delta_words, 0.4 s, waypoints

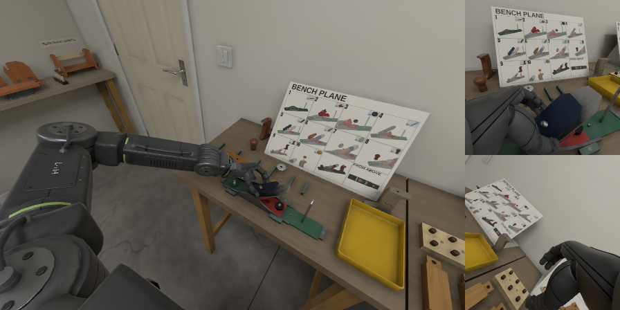R 529 333 65, 11 91 40, 25 -42 87, 52, tips 11 7 104, 18 72 105, 3 72 105, -8 31 50, -17 32 45. L 90 460 358, 55 74 -40, -57 -2 -82, 45, tips 12 -10 105, 20 -67 105, 6 -67 105, -9 -36 47, -18 -35 43. Base. Camera 1375, 0 67 74, 100 0 0

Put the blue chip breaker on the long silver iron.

R right 0 close 1t500500500r500500500l501500500 L right 6 down 7 near 5 close 15t503477496i499511498m499511497r500501500l500500500 B500500500
